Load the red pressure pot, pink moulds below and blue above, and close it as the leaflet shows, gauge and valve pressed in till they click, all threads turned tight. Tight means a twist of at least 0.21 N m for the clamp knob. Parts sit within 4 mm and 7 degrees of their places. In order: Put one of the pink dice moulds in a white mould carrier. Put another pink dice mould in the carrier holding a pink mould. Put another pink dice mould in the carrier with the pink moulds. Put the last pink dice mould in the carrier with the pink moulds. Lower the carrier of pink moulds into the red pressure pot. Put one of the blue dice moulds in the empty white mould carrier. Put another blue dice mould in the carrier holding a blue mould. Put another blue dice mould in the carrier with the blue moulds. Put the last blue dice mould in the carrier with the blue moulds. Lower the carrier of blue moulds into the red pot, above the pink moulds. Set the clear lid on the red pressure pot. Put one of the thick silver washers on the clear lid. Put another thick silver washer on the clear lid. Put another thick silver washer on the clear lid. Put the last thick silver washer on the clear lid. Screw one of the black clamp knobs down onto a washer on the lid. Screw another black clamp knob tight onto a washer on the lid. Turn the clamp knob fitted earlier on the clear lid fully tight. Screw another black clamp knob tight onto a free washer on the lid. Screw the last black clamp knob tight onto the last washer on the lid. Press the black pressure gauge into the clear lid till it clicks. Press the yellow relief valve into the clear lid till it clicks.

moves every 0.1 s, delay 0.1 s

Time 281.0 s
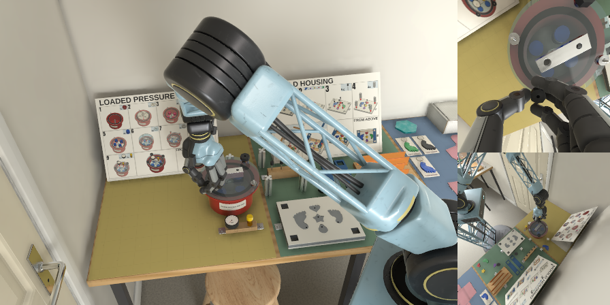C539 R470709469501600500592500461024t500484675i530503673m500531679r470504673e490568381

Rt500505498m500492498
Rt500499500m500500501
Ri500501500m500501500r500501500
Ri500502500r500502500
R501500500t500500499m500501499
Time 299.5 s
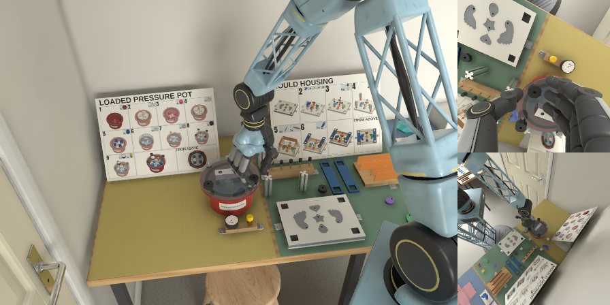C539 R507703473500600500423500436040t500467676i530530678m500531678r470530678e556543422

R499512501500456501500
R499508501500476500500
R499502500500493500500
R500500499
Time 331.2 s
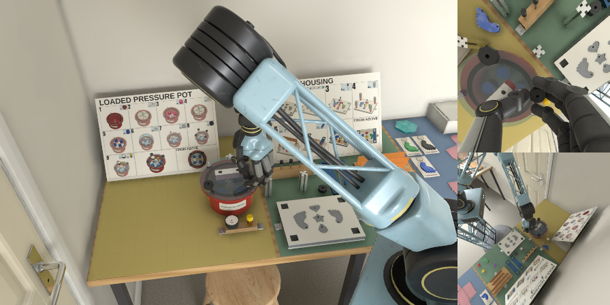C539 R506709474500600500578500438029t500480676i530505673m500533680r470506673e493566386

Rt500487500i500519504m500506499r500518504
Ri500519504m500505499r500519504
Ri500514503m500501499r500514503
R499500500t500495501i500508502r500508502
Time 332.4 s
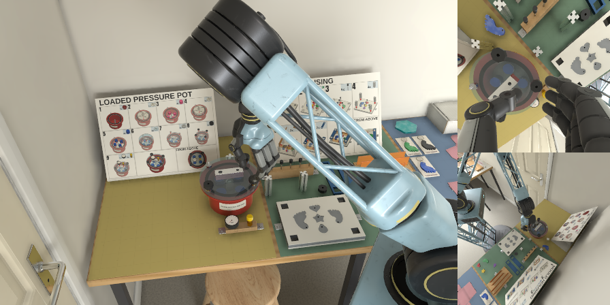C539 R506696474500600500578500438043t500465676i530530678m500532678r470530678e496560380

Rt500502500
hold
hold
hold
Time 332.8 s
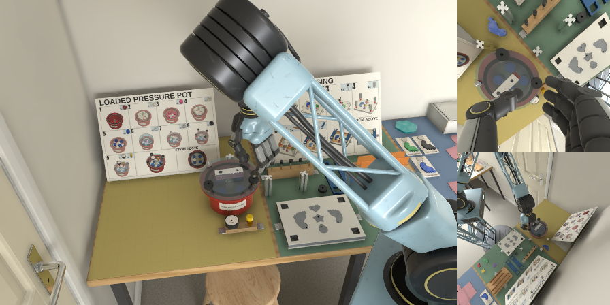C539 R506694474500600500578500438039t500467676i530530678m500530678r470530678e497559380

hold
hold
R500501501
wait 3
Rt500498500i500489500m500503500r500489500
Ri500477492r500477492
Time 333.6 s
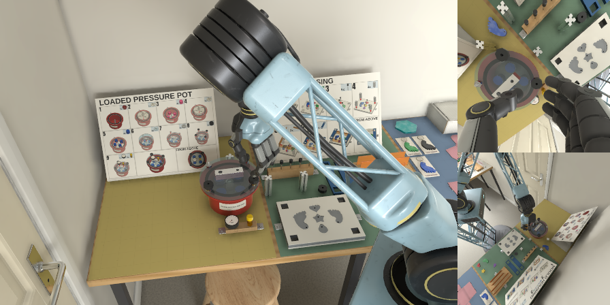C539 R506694474500600500578500438039t500467676i530530678m500530678r470530678e497560380

Ri500477492m500502500r500478492
Ri500478490r500478490
Ri500480489r500480489
Ri500481488r500481488
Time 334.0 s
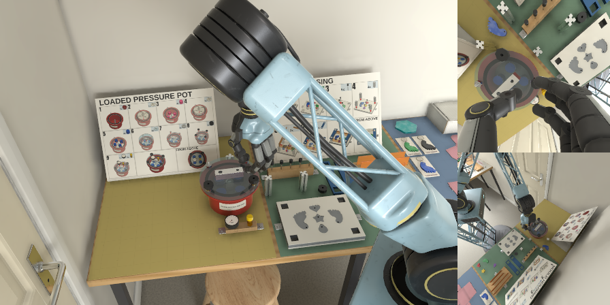C539 R506694474500600500578500438043t500466676i530503669m500532678r470503669e497560380

Ri500484488r500483488
Ri500489489r500489489
Ri500493491r500493491
Ri500496492r500496492
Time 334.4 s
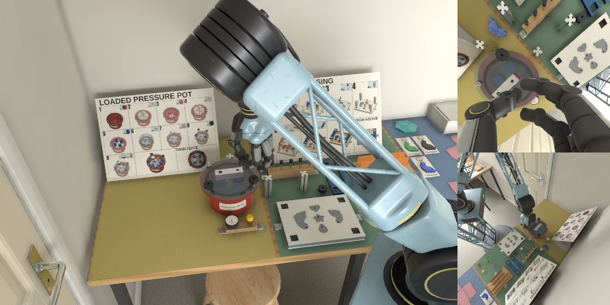C539 R506694474500600500578500438043t500466676i530485656m500532678r470485656e497560380

Ri500497492r500497492
Ri500498493r500498493
Rt500504500i500498495m500496500
Ri500499497
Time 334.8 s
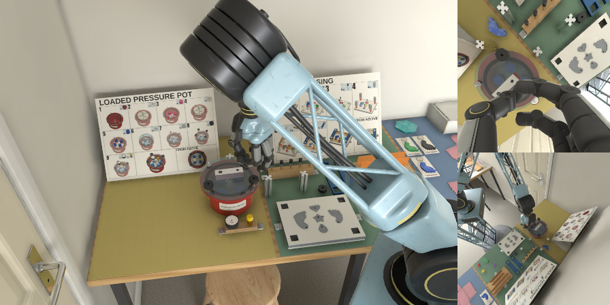C539 R506694474500600500578500438043t500466676i530480646m500532678r470480645e497560380

Rt500503500
hold
hold
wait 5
R515506503500490500500
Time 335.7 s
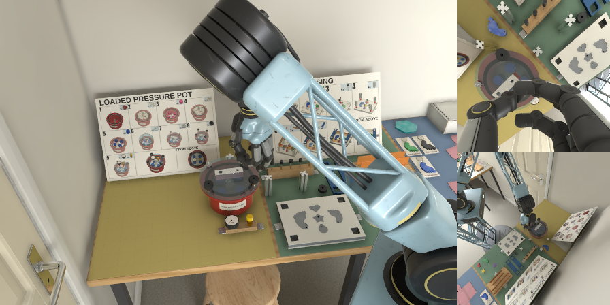C539 R506694474500600500578500438036t500469676i530479643m500529678r470480644e497560380

R530512506499479501500
R543516509498471501500
R546518510498468501500
R547518510498467501500
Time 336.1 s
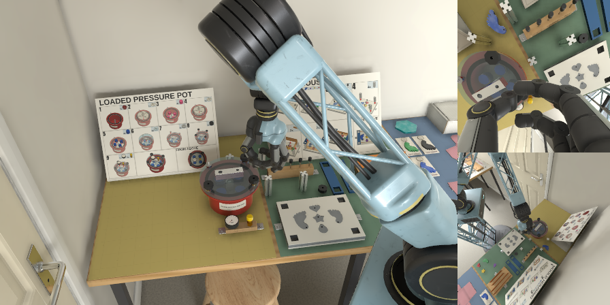C539 R521701477499600497596500471036t500469676i530479643m500528678r470480644e505556393

R549519510498466500500
R549519511498465500500e524500540
R550520511498465500500e524503540
R552521511498464499500
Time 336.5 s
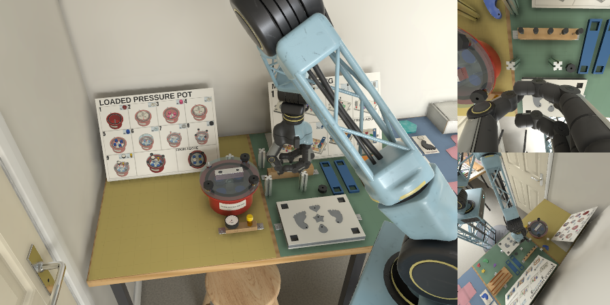C539 R541709482501600494598500521036t500469676i530479643m500528678r470480644e516556410

R553521511498462499500
R553521511498462499500
R550519510498465499500
R540516508498471499500
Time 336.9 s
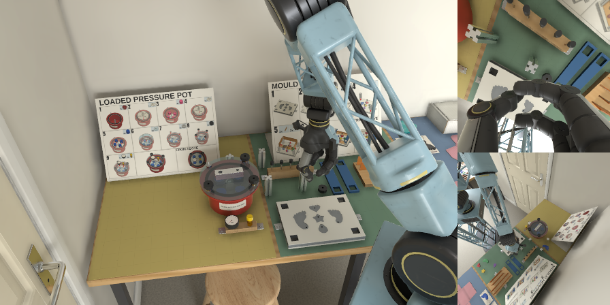C539 R561717485505600493577500563036t500469676i530479643m500528678r470480644e527557423

R527510505499480499500
R512505502500491499500
R503501501
hold
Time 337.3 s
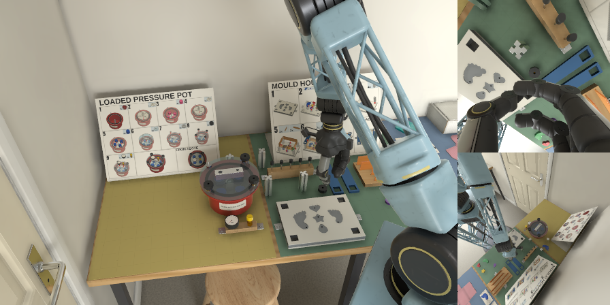C539 R571721487508599493560501580036t500469676i530479643m500528678r470480644e535559431

hold
R495511504
R490523507
R489530508
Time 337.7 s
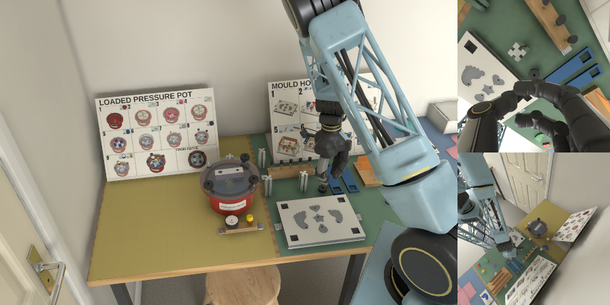C539 R569725489508599493560501580036t500469676i530479643m500528678r470480644e533562434

R493530505
R497527502501499500500
R498523501
R499513500
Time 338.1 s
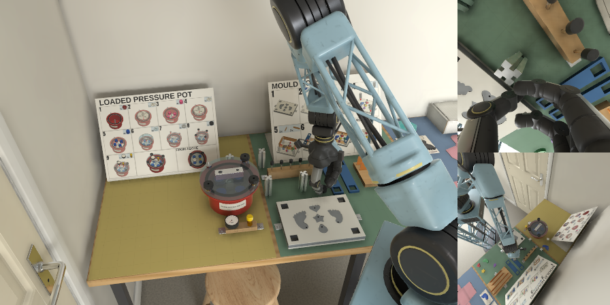C539 R567737490509599493560500580036t500469676i530479643m500528678r470480644e532570440

hold
hold
hold
Rt500504500m500494500
hold
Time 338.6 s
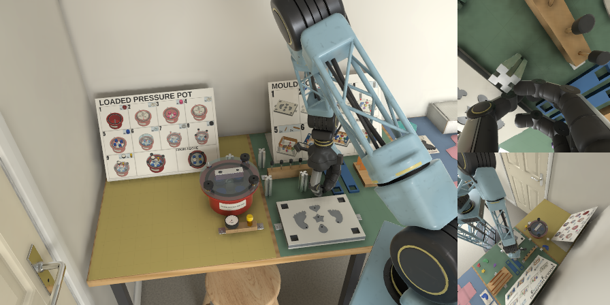C539 R567738490508599494560500580036t500469676i530479643m500528678r470480644e533570441

hold
Rt500503500m500497500
Rt500504499m500496499
Rt500506499m500494499
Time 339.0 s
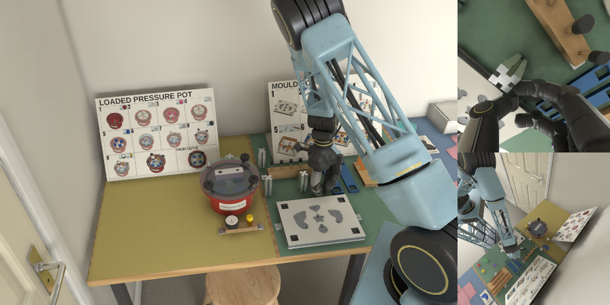C539 R567738490508599494560500580029t500472676i530479643m500524679r470480644e533570441

Rt500507498m500492498
Rt500508498m500491498
Rm500489497
Rm500488496
